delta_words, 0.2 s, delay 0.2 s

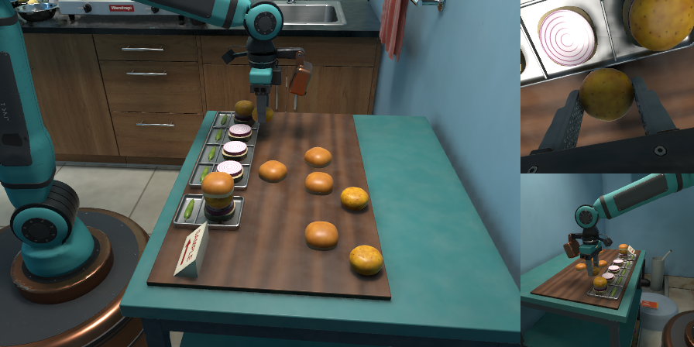R 1 446 955, 1 100 0, 11 0 99, 50. Base. Camera 518, -1 55 84, 100 1 0

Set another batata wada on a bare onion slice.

R left 55 down 9 near 24 tipaway 0 close 2 B500500500
